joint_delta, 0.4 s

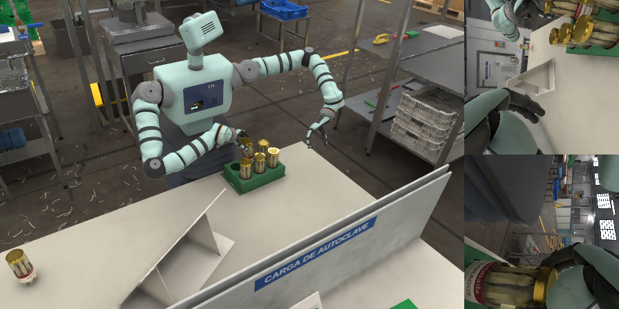R joints 57 27 -69 124 80 -50 -45, 244 129 173, 31 60 -74, -80 58 13, 48, tips 14 10 104, 19 71 106, 4 69 106. L joints 48 97 -58 104 164 -51 -108, 461 342 231, 55 -17 -82, 16 98 -10, 65, tips 13 -1 105, 18 -78 105, 3 -78 105. Torso joints 291. Base. Camera 1311 -553 1088, -69 39 -61, 49 87 0

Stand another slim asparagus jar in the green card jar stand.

R542454470458496449566485t501528494i498482498m499489498 L499500500499501500499501t500501500i500500500m500499500 B500500500
